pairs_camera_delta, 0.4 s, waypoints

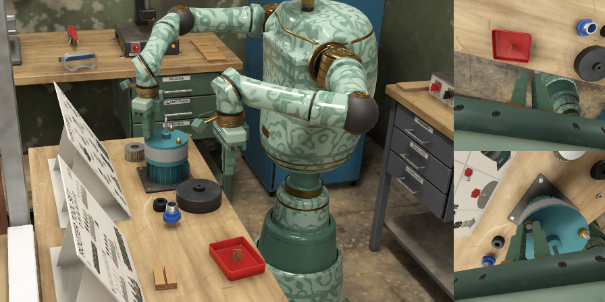R -232 -54 1923, -3 89 45, 36 -41 84, 13. L 3 42 1571, -3 89 45, -32 -43 84, 10. Base. Camera 979, 4 -89 -45

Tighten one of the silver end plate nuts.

R: position x=+0 y=-1 z=+0 rotation rx=+0.0 ry=+0.4 rz=+0.2 grip=+10 | L: position x=+0 y=+0 z=+0 grip=+1 | base forward=+0 left=+0 turn_left=+0.0
